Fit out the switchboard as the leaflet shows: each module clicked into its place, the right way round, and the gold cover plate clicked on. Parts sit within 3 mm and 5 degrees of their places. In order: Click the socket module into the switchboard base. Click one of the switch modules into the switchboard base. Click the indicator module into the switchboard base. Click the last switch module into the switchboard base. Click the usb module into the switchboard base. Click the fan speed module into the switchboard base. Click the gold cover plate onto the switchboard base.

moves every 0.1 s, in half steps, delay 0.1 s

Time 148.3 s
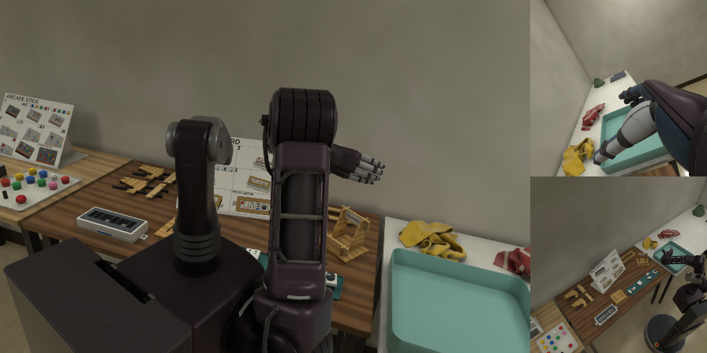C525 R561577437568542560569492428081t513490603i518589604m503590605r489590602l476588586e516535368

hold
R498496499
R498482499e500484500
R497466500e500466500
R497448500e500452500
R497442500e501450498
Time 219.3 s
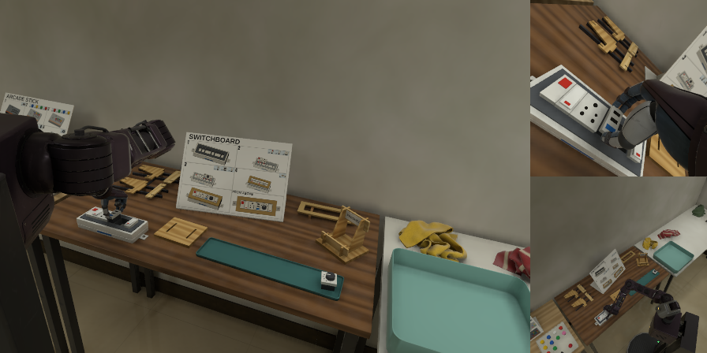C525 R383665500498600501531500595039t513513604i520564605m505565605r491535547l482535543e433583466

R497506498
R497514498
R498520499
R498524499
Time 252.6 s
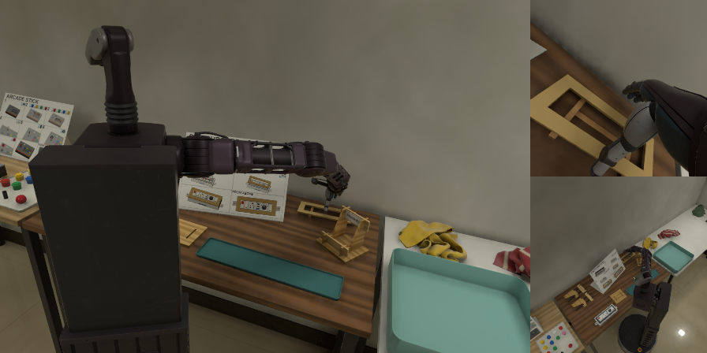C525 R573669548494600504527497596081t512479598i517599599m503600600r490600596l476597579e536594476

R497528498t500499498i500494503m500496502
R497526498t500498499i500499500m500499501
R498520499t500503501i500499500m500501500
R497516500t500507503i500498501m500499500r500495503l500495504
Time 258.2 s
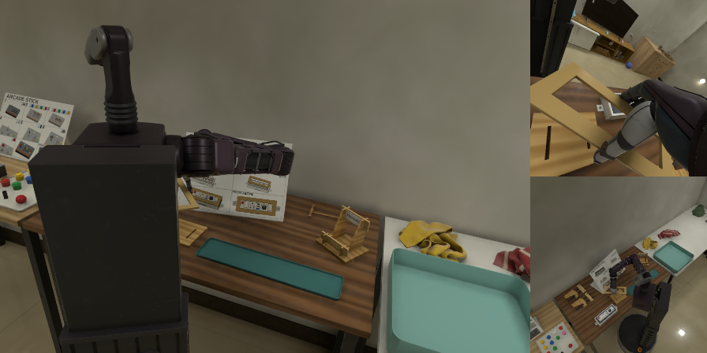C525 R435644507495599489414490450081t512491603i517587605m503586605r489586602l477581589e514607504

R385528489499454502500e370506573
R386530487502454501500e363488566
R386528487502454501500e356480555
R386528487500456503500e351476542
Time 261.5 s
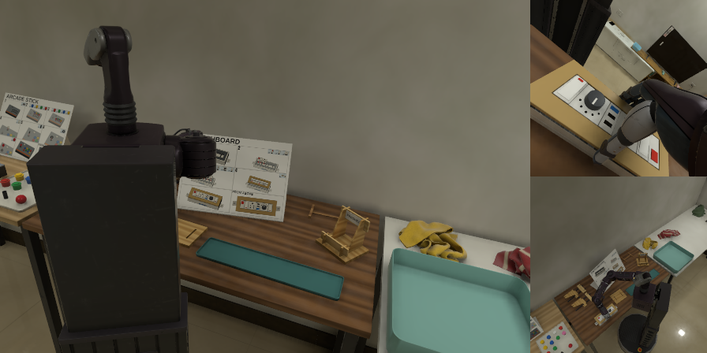C525 R381669500505600496470497405081t512489603i517586605m503585605r490585603l477581589e445606522

Rt499518504r500496501
hold
R500502497t499516503i500493502
R500504497501500498500t499515503r500497500
R498506499t499507502i500496501m500497500r500499500
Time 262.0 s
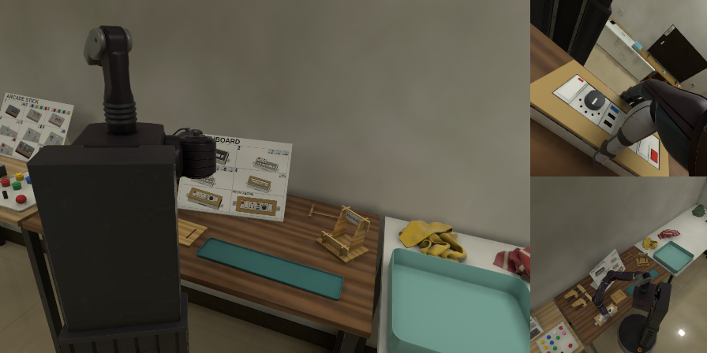C525 R381669500505600496470498405081t512489603i517587605m503585605r489585603l477581589e445606522

R498504499t500499500i500499500m500501500r500501500
Rt500498499i500502499m500502500r500502500l500502499
Rt500497499i500504499m500504500r500504500l500504498
Rt500494496i500508496m500509497r500508497l500510494
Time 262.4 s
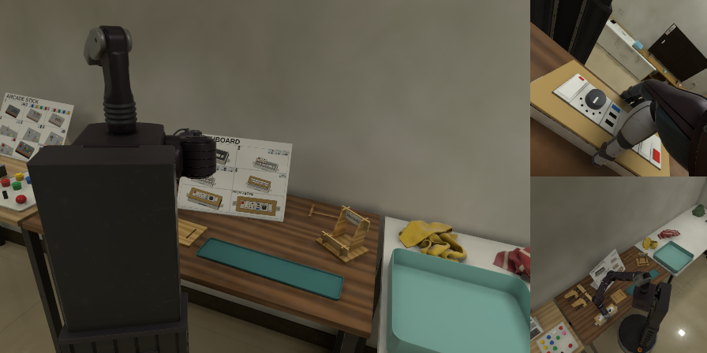C525 R381670500506600496470498405081t513487603i517587604m503587605r489586602l477581589e445606521

Rt500496497r500507497
Rt500499499i500504498r500505498
Rm500501499l500503498
Rt500501501i501500500
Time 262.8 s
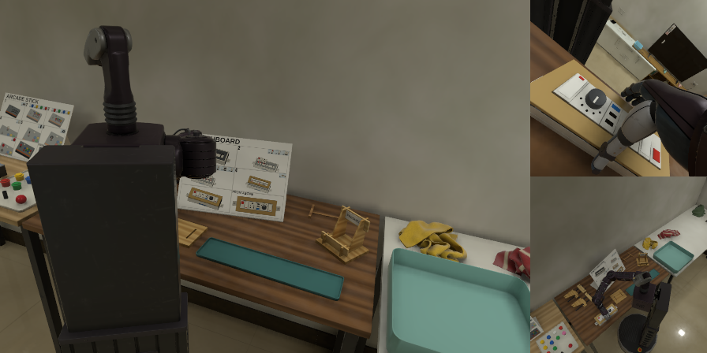C525 R381670500506600496470498405081t513483599i517595601m503595603r489594600l477589585e445606521

Rl499502498
Rl499503498
hold
Rl499503498
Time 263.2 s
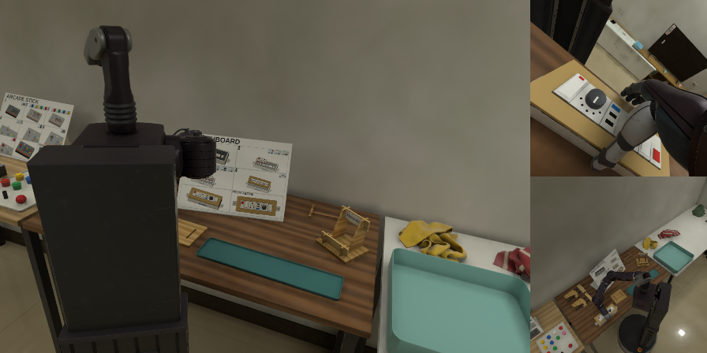C525 R381670500506600496470498405081t513484601i518595601m503595602r489595600l477590584e445606521

hold
hold
R500496497
R498490499502500504500
R497482500507502511500
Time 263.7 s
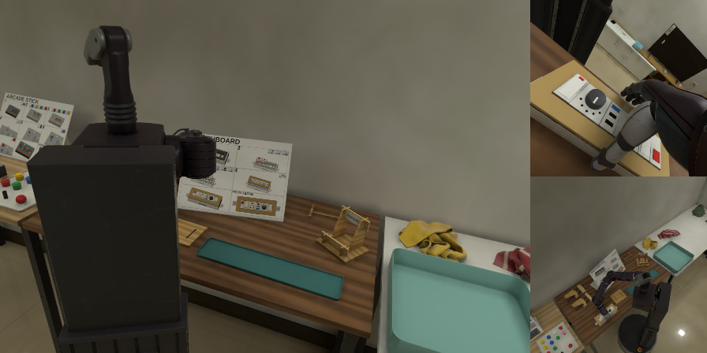C525 R381670500506600496470498405081t513483600i518595601m503595602r489595600l476593582e445606521

R496478502509504512500t500513504i500489504m500489503r500487503l501487508
R497480500i500488504
R497486498m500490502
Ri500491501m500487501r500488500l500491503
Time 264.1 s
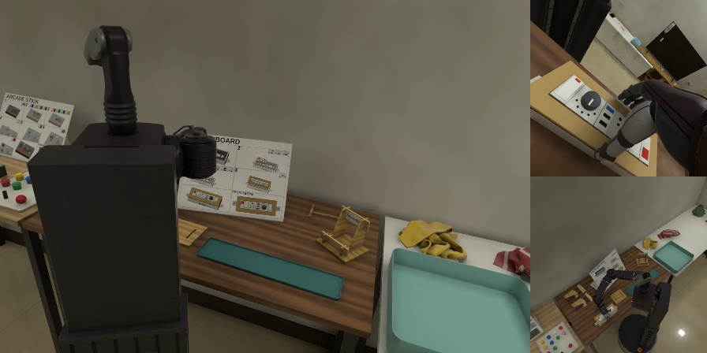C525 R381667501500600500469500405079t513494604i518585605m503585605r489584602l477582589e448604523

Rt500502500i500486500m500487500r500489500l500491502
Rt500502500m500489500r500490500
Rt500507500i500494500m500495500
Rt500503500m500499500
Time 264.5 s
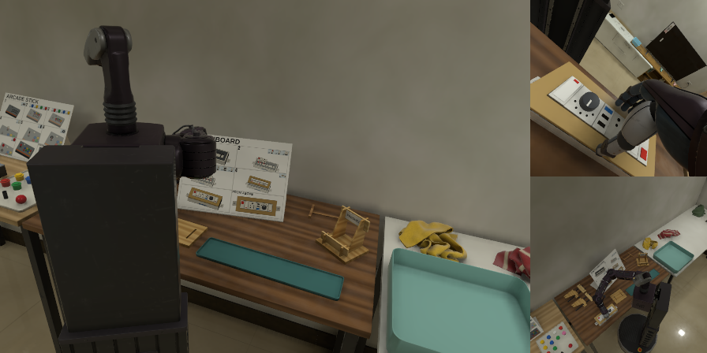C525 R380666501500600500469500405061t513498604i518571605m503571605r489572602l477572591e448604523

R498502499t500504500i500504500m500504500r500504500l501503500
R498506499t500502500
R500510500
R501512498
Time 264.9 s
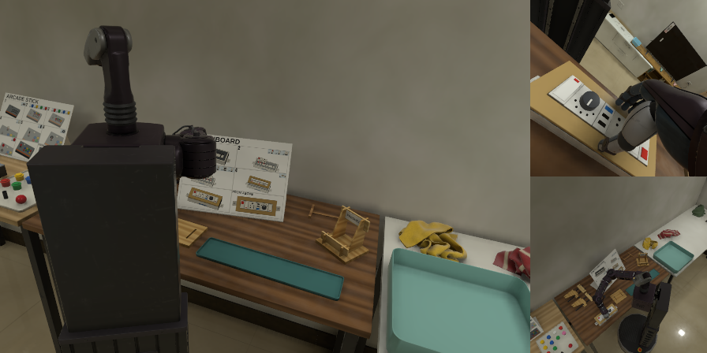C525 R380667501500600500469500405059t513503605i518574605m503574605r489574603l477575591e448604523

R501514498m500501500
R501518498
R500522500t500501500
R500524500m500502501
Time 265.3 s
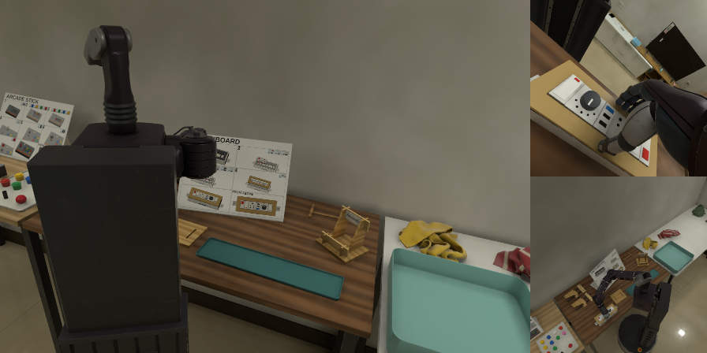C525 R380667501499600500469500405059t512502604i518574605m503574604r489575602l478575591e448605523

Rt500502500
Ri499502501m500503502
Rt500503501
hold
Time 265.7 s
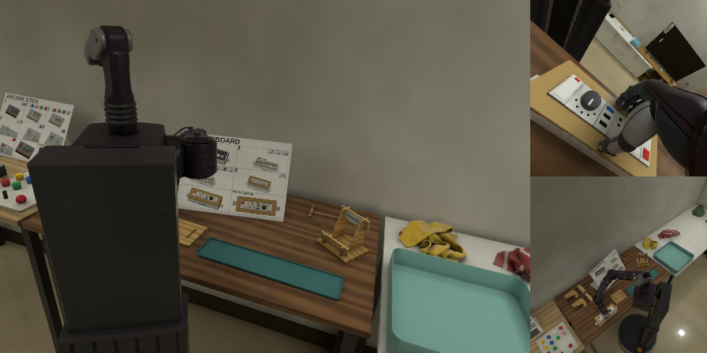C525 R380667501499600500469499405059t513502604i518574605m503574605r489575602l478575591e448605522

Rm500504501
Rt500497500i499509500m500510501r500507500l499506498
R500514500t500494500i499512499m501514501r500508500l499507497
R500506500t500492500i499514498m501516500l499507497
R498500496t500492499i499513497m501514499
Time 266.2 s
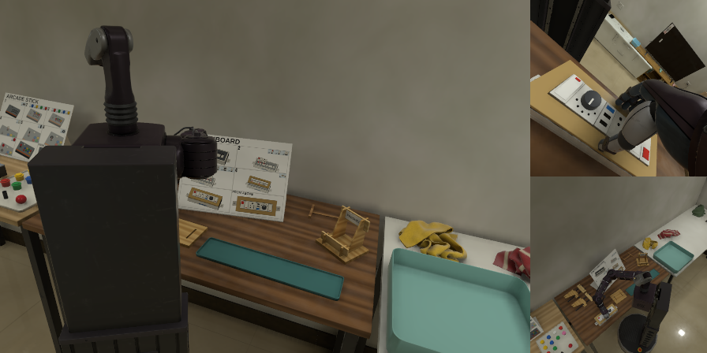C525 R380667501499600499469499405062t512502605i518576606m503577605r489580603l477580590e448605522

R499494494t501491498i500504500m500519499r500505500l500505498
R498486496t500488495i501507497m500517495r500512497l500507496
R500474497t500491496m499506497e501476506
R502458497504500505500t500495498m499499499l500505497
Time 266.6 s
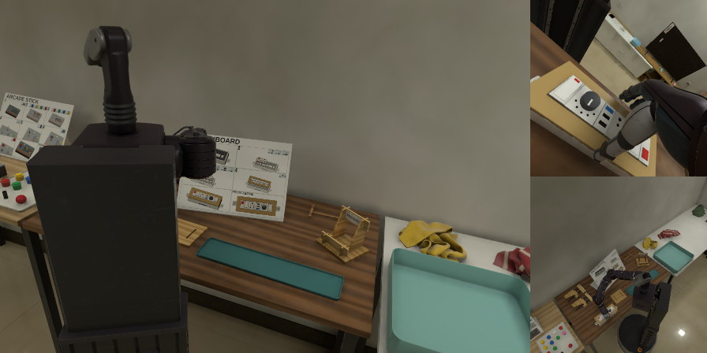C525 R380666501500600500469500405081t513489603i517590604m504596604r489588602l476587586e448605523

R506444495507500511500l500504497
R513436490516500522500m500497501l500502498
R521434486523500536500l500501499
R526436482528500545500e587450512
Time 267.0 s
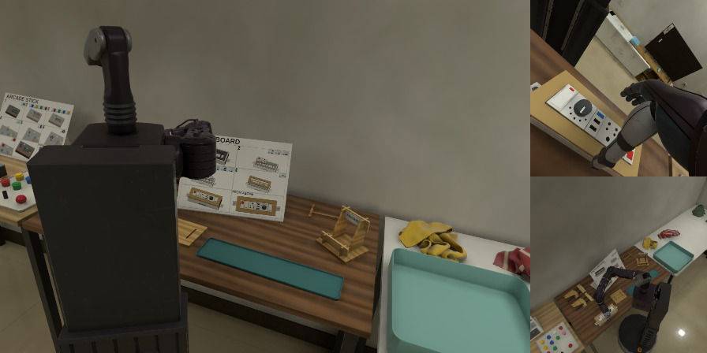C525 R381657500493600505469502405081t513485601i518594601m503595603r489594600l477591584e453598525

R529442479529500548500l500502499
R529446479530500549500
R527450478530498549500
R526452480530498549500l499501499
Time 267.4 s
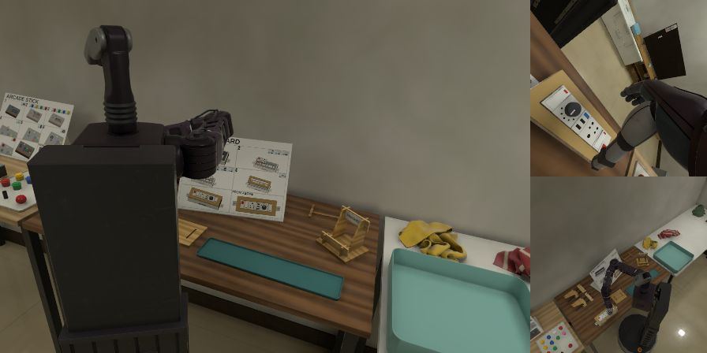C525 R386646498464590523466511406081t513484601i518594601m503594603r489594600l477591583e469589526

R523454480529498548500
R521460483525500542500
R517466485522500537500
R513476490518500526500
